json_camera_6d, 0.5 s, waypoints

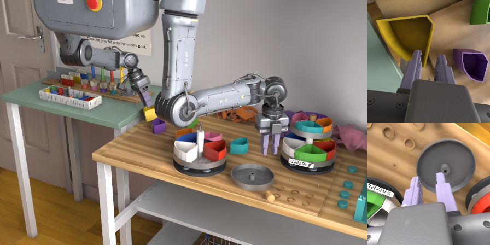R 279 89 1486, -1 91 41, -98 7 -18, 24. L -158 -84 1995, 36 85 38, 48 18 -86, 24. Base. Camera 830, 1 -91 -41
{"right": {"position": [0.279, 0.089, 1.486], "rotation": [0.190, 0.407, -0.894, -0.982, 0.074, -0.175], "gripper": 0.024}, "left": {"position": [-0.158, -0.084, 1.995], "rotation": [0.799, -0.491, 0.347, 0.482, 0.177, -0.858], "gripper": 0.024}, "base": [0.000, 0.000, 0.000]}

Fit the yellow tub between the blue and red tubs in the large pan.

{"right": {"position": [0.279, 0.089, 1.486], "rotation": [0.190, 0.407, -0.893, -0.982, 0.075, -0.175], "gripper": 0.024}, "left": {"position": [-0.144, -0.051, 2.011], "rotation": [0.811, -0.485, 0.326, 0.457, 0.177, -0.872], "gripper": 0.024}, "base": [0.000, 0.000, 0.000]}
